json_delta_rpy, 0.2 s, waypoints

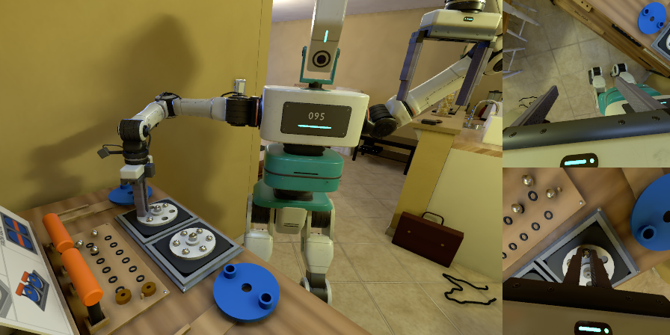R 231 -518 845, 0 0 -100, -100 -9 -1, 17. L 294 220 1249, 0 0 -100, 0 -100 0, 128. Base. Camera 866 -183 1272, -93 0 -37, -3 100 7

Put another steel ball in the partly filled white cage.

{"right": {"position": {"x": 0.0, "y": -0.4, "z": -2.3}, "rotation": {"roll": 0.0, "pitch": -0.1, "yaw": 0.0}, "grip": 0.09}, "left": {"position": {"x": 0.0, "y": 0.1, "z": -0.2}}, "base": {"forward": -0.3, "left": 0.0, "turn_left": 0.0}}
